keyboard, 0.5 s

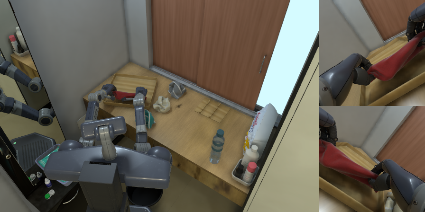R -160 1370 1433, -4 89 46, 6 -45 89, 0, tips 17 46 122, 21 59 125, 4 57 124, -13 55 122, -28 56 109. L -335 1371 1463, 23 88 41, -23 46 -86, 0, tips 15 -43 123, 21 -57 125, 4 -55 125, -12 -51 122, -28 -54 109. Base. Camera 2235, -1 72 70, 100 1 0

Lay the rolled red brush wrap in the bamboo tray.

R> d3 f15 w17 i2 L> d4 f14 w18 i2 l1
